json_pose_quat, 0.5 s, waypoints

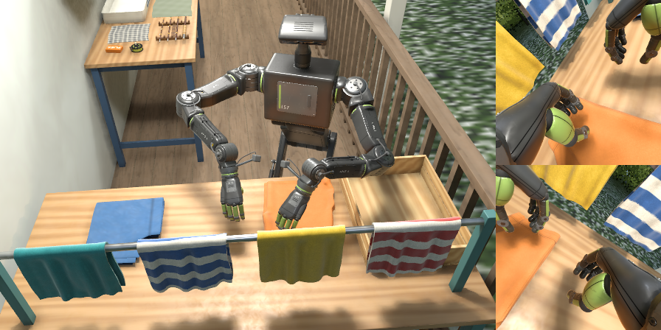R 595 -84 934, -4 12 -99, 94 34 1, 31, tips 15 24 124, 21 70 125, 4 70 125, -12 71 122, -28 73 109. L 593 79 929, -5 -11 -99, -94 34 1, 31, tips 15 -24 124, 21 -70 125, 4 -70 125, -12 -71 122, -28 -73 109. Base. Camera 1613 303 2119, -71 -25 -66, -30 95 -3
{"right": {"position": [0.595, -0.084, 0.934], "rotation": [0.049, -0.574, -0.816, -0.039], "gripper": 0.031, "thumb": [0.015, 0.024, 0.124], "index": [0.021, 0.070, 0.125], "middle": [0.004, 0.070, 0.125], "ring": [-0.012, 0.071, 0.122], "little": [-0.028, 0.073, 0.109]}, "left": {"position": [0.593, 0.079, 0.929], "rotation": [0.054, 0.573, -0.817, 0.032], "gripper": 0.031, "thumb": [0.015, -0.024, 0.124], "index": [0.021, -0.070, 0.125], "middle": [0.004, -0.070, 0.125], "ring": [-0.012, -0.071, 0.122], "little": [-0.028, -0.073, 0.109]}, "base": [0.000, 0.000, 0.000]}

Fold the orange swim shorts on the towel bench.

{"right": {"position": [0.594, -0.084, 0.934], "rotation": [0.049, -0.574, -0.816, -0.038], "index": [0.021, 0.070, 0.126]}, "left": {"position": [0.593, 0.080, 0.929], "rotation": [0.053, 0.570, -0.819, 0.033], "little": [-0.027, -0.073, 0.109]}, "base": [0.051, -0.073, 0.267]}
